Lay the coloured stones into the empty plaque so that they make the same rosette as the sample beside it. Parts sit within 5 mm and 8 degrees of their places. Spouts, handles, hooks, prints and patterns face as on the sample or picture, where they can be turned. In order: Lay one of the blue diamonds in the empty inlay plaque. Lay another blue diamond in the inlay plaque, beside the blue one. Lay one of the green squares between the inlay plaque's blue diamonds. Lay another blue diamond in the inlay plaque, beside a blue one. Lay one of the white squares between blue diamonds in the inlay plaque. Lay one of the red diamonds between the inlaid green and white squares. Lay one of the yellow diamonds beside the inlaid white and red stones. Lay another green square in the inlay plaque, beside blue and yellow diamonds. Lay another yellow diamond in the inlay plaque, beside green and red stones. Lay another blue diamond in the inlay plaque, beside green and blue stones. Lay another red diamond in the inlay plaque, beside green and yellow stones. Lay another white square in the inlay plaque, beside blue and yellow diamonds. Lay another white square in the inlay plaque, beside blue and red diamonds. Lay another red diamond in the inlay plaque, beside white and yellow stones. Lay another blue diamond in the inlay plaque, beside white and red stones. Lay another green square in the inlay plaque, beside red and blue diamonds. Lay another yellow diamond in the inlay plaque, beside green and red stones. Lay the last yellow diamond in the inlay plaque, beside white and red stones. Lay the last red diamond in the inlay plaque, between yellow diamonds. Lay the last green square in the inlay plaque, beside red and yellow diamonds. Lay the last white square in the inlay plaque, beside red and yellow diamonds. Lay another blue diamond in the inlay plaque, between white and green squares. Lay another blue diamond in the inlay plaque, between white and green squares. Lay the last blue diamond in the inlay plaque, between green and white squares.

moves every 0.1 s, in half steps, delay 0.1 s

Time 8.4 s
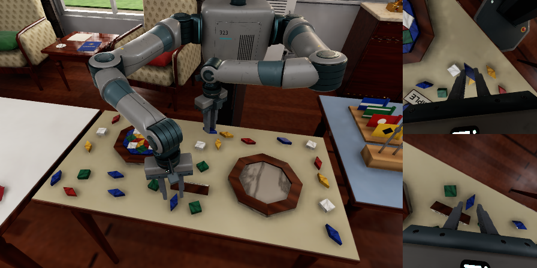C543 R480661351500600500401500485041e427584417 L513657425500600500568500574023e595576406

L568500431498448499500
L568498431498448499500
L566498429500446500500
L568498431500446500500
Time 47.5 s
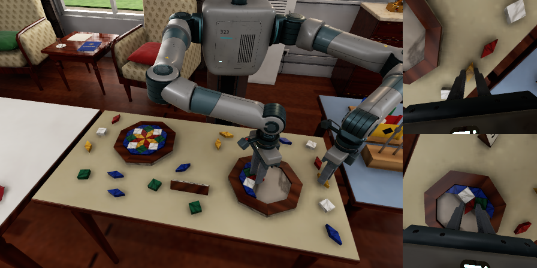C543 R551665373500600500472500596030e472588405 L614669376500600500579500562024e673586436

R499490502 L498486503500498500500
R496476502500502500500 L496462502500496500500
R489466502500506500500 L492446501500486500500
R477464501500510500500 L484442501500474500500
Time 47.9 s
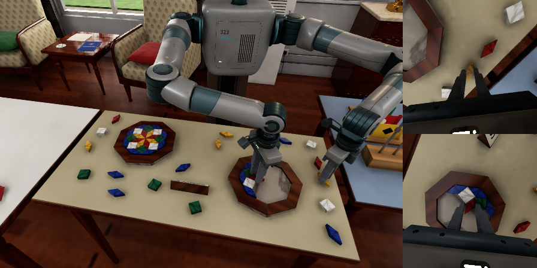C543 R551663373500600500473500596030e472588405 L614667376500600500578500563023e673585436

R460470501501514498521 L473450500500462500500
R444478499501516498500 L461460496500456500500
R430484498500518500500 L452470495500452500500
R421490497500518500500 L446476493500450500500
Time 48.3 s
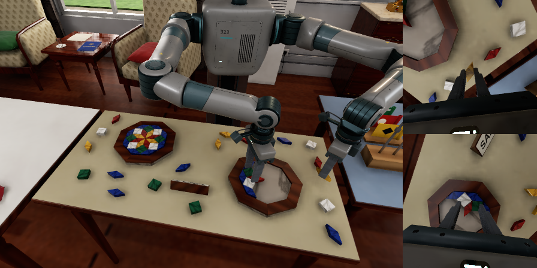C543 R544659373500600500480500598051e467585405 L610659375500600500564500577023e671582435

R415492498500518500500 L440482494500450500500e459490465
R411496497500518500500 L440488494500450500500e457494464
R411496497500518500500 L439494495500450500500
R410500499500518500500 L439498495500450500500
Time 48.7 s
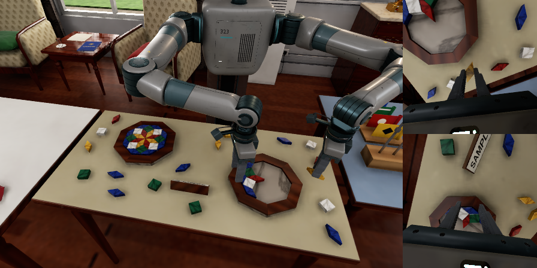C543 R531658372500600500490500599051e455584407 L601657374500600500540500592023e666580430

R411500497500518500500 L440498494500450500500
R411500497500518500500 L440498494500450500500
R411498497502520501500 L440498494500450500500
R412498498502520501500 L440498494499450502500
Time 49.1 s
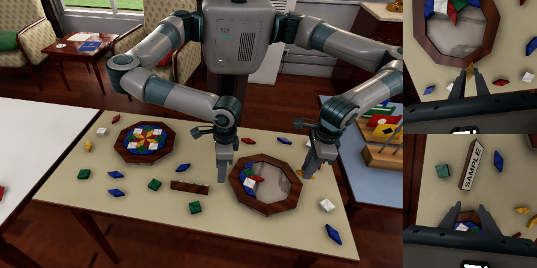C543 R517658371500600500500500600051e443583410 L591657372500600500513500599023e659580425

R412498498500518500500 L440498494499450502500
R411498497500518500500 L440498494500450500500
R411498497500518500500e457504518 L440498494500450500500e448494470
R411498497500518500500e444502529 L440498494500450500500
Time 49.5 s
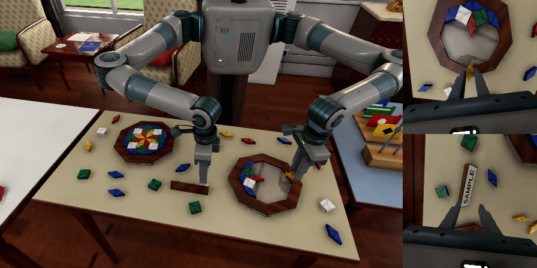C543 R503658370500600500511500599051e432583415 L582657371500600500485500599023e653581421

R412498498500518500500e446502530 L440496494498448499500
R412498498500518500500e444498533 L440496494500450500500
R412496498500520500500e450498531 L440496494500450500500
R412498498500520500500 L443498493499450502500
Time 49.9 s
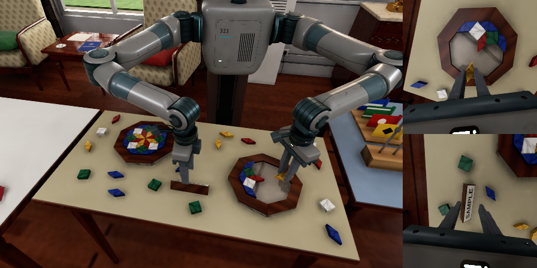C543 R489658369500600500521500598051e422583420 L572657370500600500458500591023e644580416

R412498495499520502500 L441498492499450502500
R414498497499518502500 L443498493497450500500
R414500497499518502500 L442500495500450500500
R415506498500518500500 L443504493500450500500
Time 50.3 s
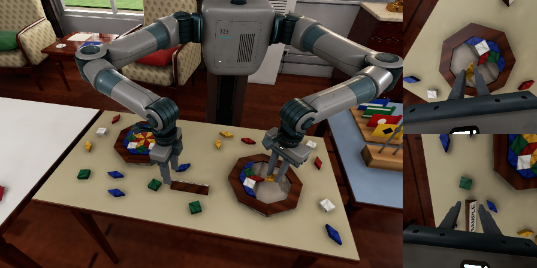C543 R475658369500600500531500595051e413583426 L563657368500600500434500575023e637580413

R422512498500518500500 L449510495500450500500
R434516499500518500500 L456514495500452500500
R453514500500514500500 L470514498499462502500
L483510500
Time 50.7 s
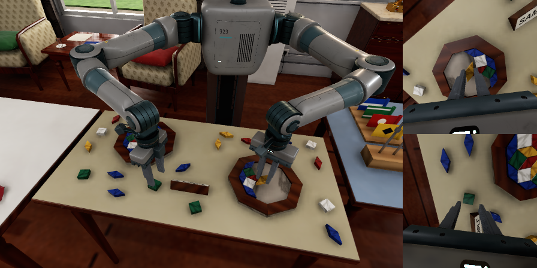C543 R462660368501600500540500591051e407584431 L555659367500600500416500555023e629581410

hold
L499500502500496500500
hold
hold
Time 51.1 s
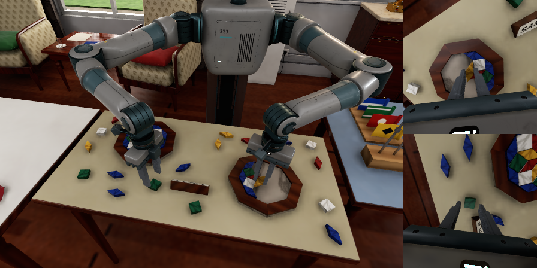C543 R460661368501600500543500590051e405585433 L553660367500600500413500549023e627582410

hold
hold
R503498502 L503498502
R506498502 L506498502
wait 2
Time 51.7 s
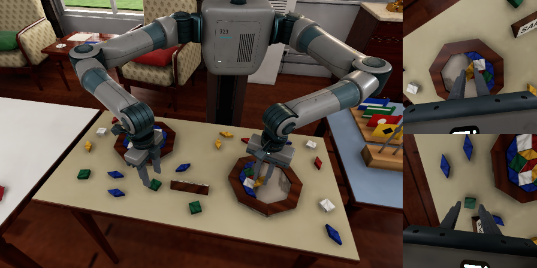C543 R460661368501600500543500590051e405585433 L553660367500600500413500548023e627582410

hold
hold
R500510503 L503508502
R502524501 L503518502
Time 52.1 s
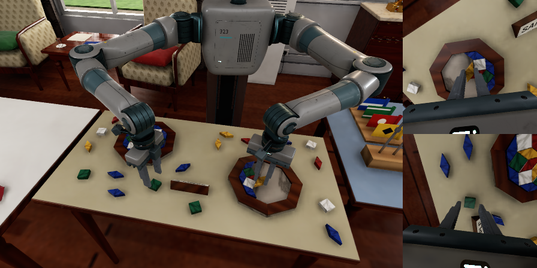C543 R460661368501600500543500590051e405585433 L553660367500600500413500549023e627582410

R502534501 L502522504
R503532502 L500520503
R503528502499500502500 L498514503
R503522502 L496510505
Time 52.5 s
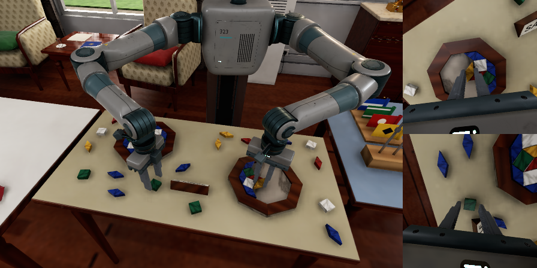C543 R461667368500600500543500590051e406588433 L553664367500600500413500549023e627585410

R502514501 L496506505
R502508501 L499504504
hold
hold
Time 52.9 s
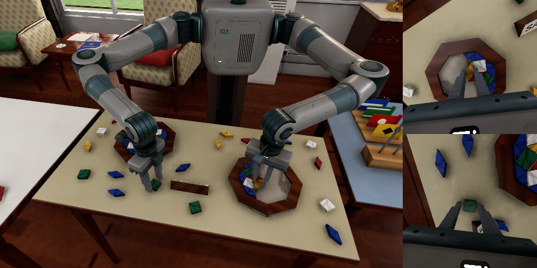C543 R460669368500600500543500590051e406589432 L553665367500600500413500549023e626585410

hold
R502498501500500500460 L500498503500500500510
R502498501500500500460 L500498503500500500507
R502498501500500500460
hold
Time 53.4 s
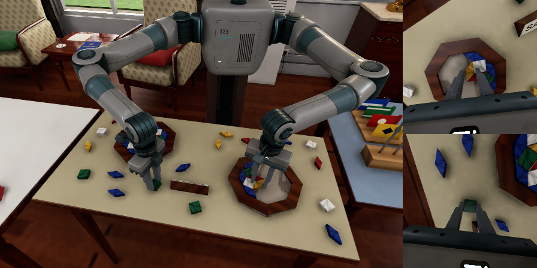C543 R461669368500600500543500590034e406589432 L553665367500600500413500549030e626585409

R503486502 L503488502
R506464502500498500500 L504468505500504500500
R519446501500492500500 L506454512500510500500
R537440500500484500500 L511452525500518500500
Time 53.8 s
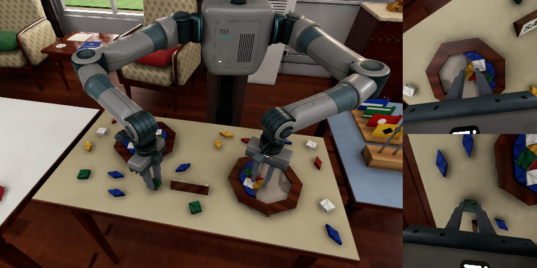C543 R461667367500600500542500591034e406588432 L553663368500600500413500549030e627584410

R564448497500478500500 L520460544500524500510
R592460493500474500500e557480452 L529468563500530500500
R617470489500472500500e575484441 L537476579500532500500e558482519
R634476489500472500500e593488437 L541484589500534500500e561484525
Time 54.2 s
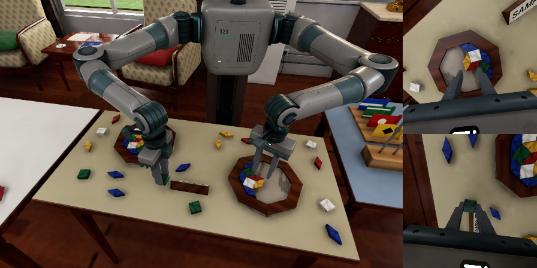C543 R474659366500600500529500596034e413584426 L556656376500600500422500562040e634580412

R643482487500472500500e601492432 L545490594500534500500
R647488488500472500500 L544496599502534501500
R650492488500470500500 L544496599502534501500
R650496488498470499500 L545500602503534500500
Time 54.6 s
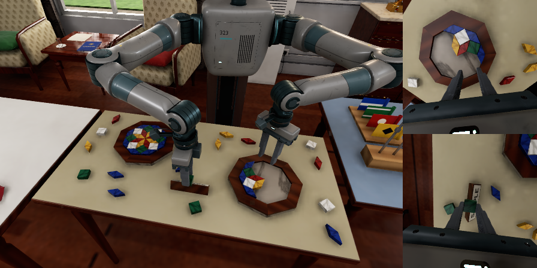C543 R494657364500600501516499599034e425583418 L562655389500600499433501575040e642578415

R649498489498470499500 L545500602501534498500
R649498489498472499500 L543498601501534498500
R647500488498472499500 L543498601501534498500
R647498488498472499500 L544498599503534500500
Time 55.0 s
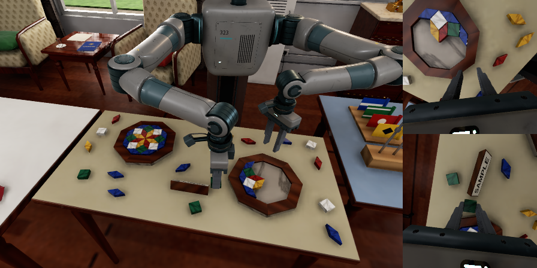C543 R518657362500600501500499600034e444583410 L569655405500600499449501586040e651578420

R647502488498470499500 L543500598503534500500
R644506489498470499500 L541498597503534500500e549500531
R631510489497472500500 L537498589500532500500e543498529
R610514491497474500500 L532498575500532500500
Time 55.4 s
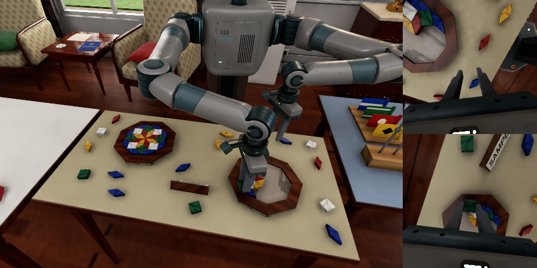C543 R541658360500600501483499599034e466584405 L576655420500600500466500594040e659578425

R581514494498480499500 L523498556500526500500
R544510497498486499500 L513498534
hold
hold
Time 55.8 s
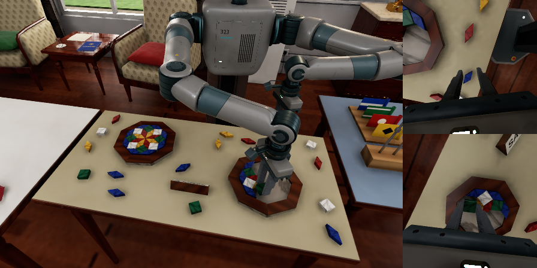C543 R554660359500600500473500596034e482586405 L580655429500600499478501598040e664578429

R499498502
hold
hold
hold
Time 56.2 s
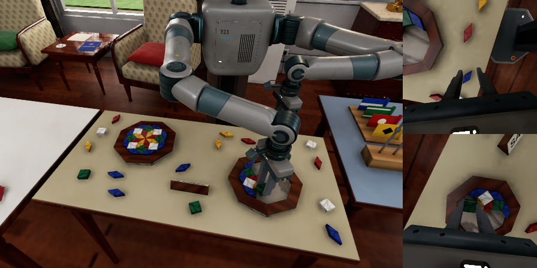C543 R554660359500600500472500596034e482586405 L580655429500600499479500598040e664578429

R496498502 L496498502
L493498503
hold
R496496502
hold
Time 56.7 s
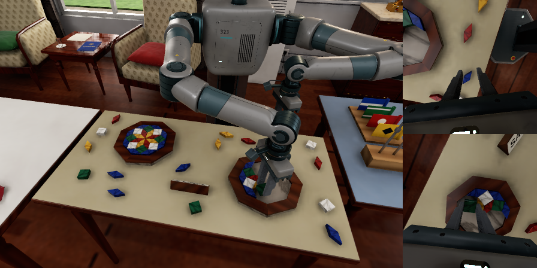C543 R554660359500600500472500596034e482586405 L580655429500600500479500598040e664578429

hold
hold
R496508502
R496518502 L499500502501500498500
R493524503
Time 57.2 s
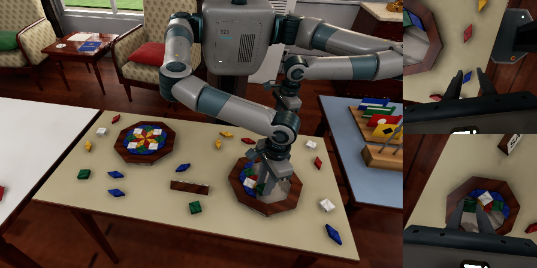C543 R554661359500600500472500596034e482586405 L580655429500600500479500598040e664578428

R493520503
R490514503
R488508503
R488506503
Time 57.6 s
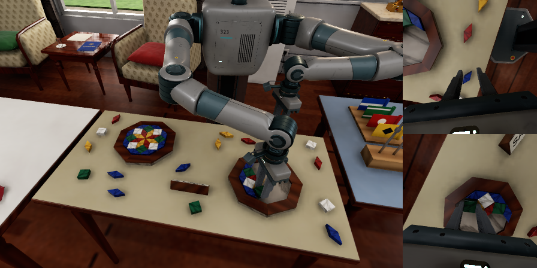C543 R553664359500600500472500596034e481588405 L580655429500600500479500598040e663578428

R489502505500502500510
R495500504500500500507
hold
R498498503500500500500
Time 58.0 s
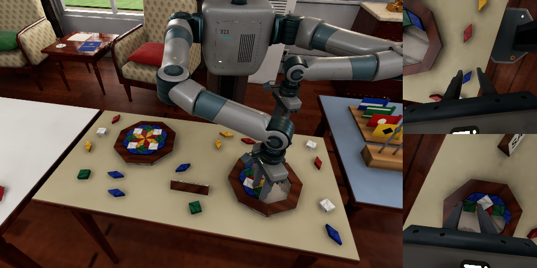C543 R552665359500600500472500596041e480588405 L580655429500600500479500598040e663578428

R498496503 L496498502
R495484504 L488498503500502500500
R490470503 L479500505
R474464501 L468500507500504500500
R454468502500502500500 L460502508
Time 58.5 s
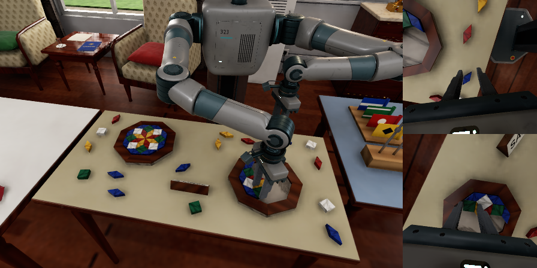C543 R551663359500600500472500596041e479588405 L579655429500600500479500598040e662578427

R423474501 L453502508500504500500
R399480503 L447504508500504500500
R377486502500502500500 L445504507500504500500
R366490504 L444504509500504500500e440502467
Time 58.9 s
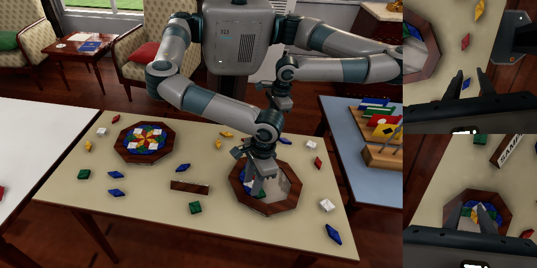C543 R541659359500600500473500596041e470585405 L572656430500600500481500598040e655579422

R362494503500502500500 L446506510500504500500
R359496504 L446506510500504500500
R357500503503502500500 L446506510499504502500
R357500503502504501500 L447504508499504502500
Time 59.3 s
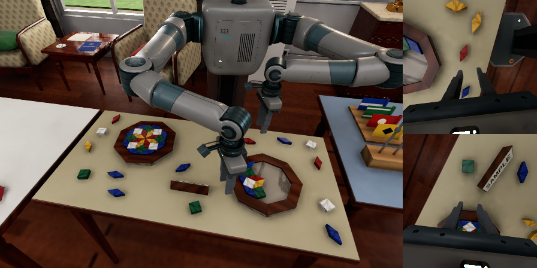C543 R517658359500600499474501597041e445584410 L562657431501600501484500599040e643580416

R357498503 L447504508499506502500
R359498504 L447504508
R359496504500502500500 L447504508500504500500
R359498504 L447504508500504500500
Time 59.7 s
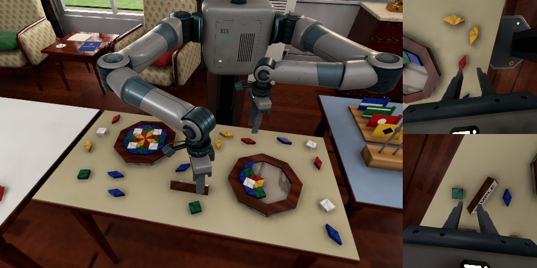C543 R497658359500600500476500597041e433584415 L555658432500600500486500599040e636581413

R359498504500502500500 L447504508500504500500
R359498504 L449506510500504500500e441502482
R360498502 L449506510500504500500
R360498502502502501500 L449506510500506500500
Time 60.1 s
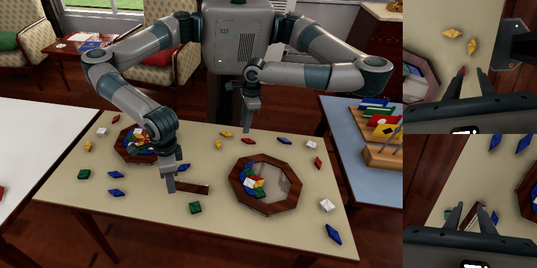C543 R474658359500600500476500597041e418584423 L546659433500600500488500599040e627582410

R360498502e440494548 L449504510
R359498504500504500500 L449504510499504502500
R362502503 L451504509499504502500
R369504504 L451502509499504502500
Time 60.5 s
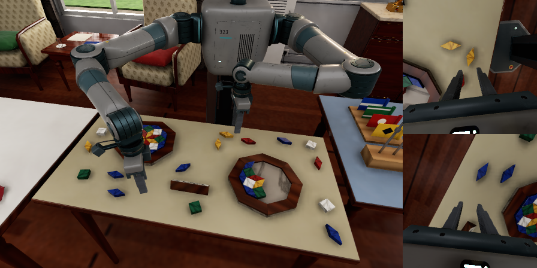C543 R449658359501600500478500597041e404583433 L536660434501600500491500600040e615583407

R386512504499502502500 L458502507500504500500
R409516503 L465502507500504500500
R442512502 L479502505
hold
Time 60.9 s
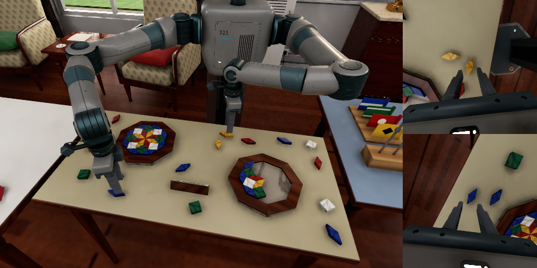C543 R432660359501600500479500598041e400584438 L530661435501600500493500600040e609584406

hold
hold
hold
hold
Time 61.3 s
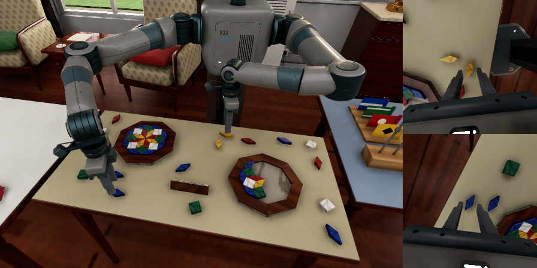C543 R428661359500600500479500598041e399585439 L529661435501600500494500600040e607584406

hold
L503498502
R504496501
hold
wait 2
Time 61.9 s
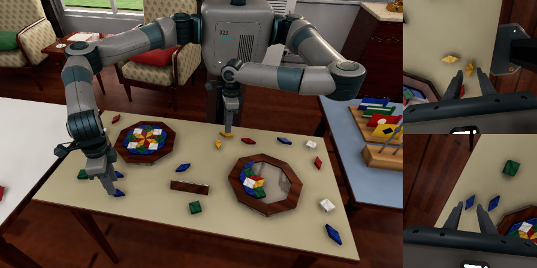C543 R428661359500600500479500598041e399585439 L529661435500600500494500600040e607584406

hold
L504518501
L504536501
L504544501
L502540501
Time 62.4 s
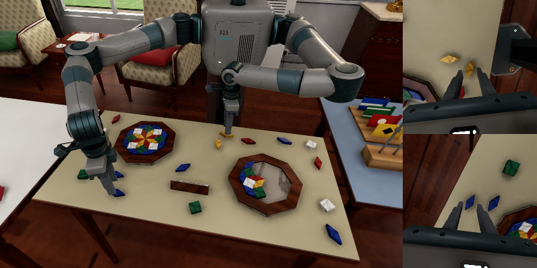C543 R428661359500600500479500598041e399585439 L529664435501600500494500600040e608586406

L502528501
L500518503
hold
hold
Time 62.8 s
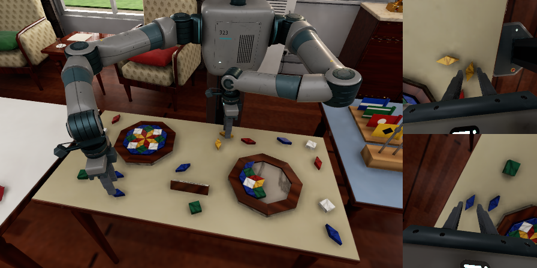C543 R428661359500600500479500598041e399585439 L529669435501600500494500600040e608590406

L502500501
L502500501499500502460
hold
hold
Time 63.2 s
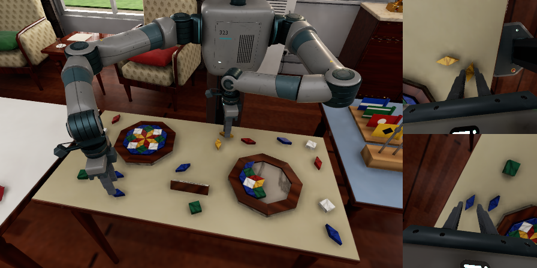C543 R428661359500600500479500598041e399585439 L529669435500600500494500600024e608590406

hold
L503494502
L503476500500502500500
L505454496500506500500
L510444483500512500500
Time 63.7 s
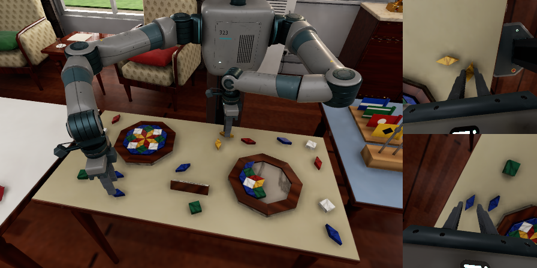C543 R428661359500600500479500598041e399585439 L529669435500600500494500600023e608590406

L519446464500518500500
L529456440500524500500
L540466418500528500500
L548476399500528500500
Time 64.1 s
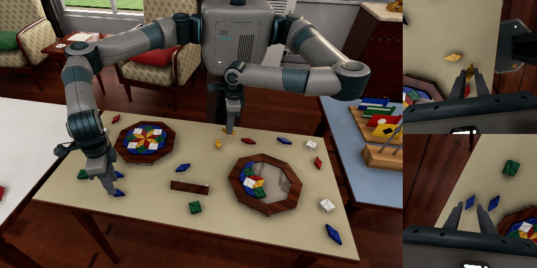C543 R428661359500600500479500598041e399585439 L531660430500600500503500600023e612583407

L553482390500528500500
L555488384500528500500e561486515
L556492382498530499500
L556496382497530500500
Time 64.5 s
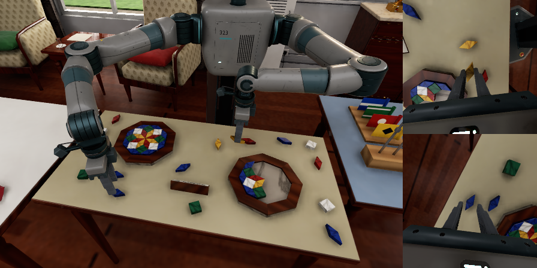C543 R428661359500600500479500598041e399585439 L539657413500600501518499598023e624581409

L556498382497530500500
L556502385499528502500
L555508390499528502500
L548512404497528500500
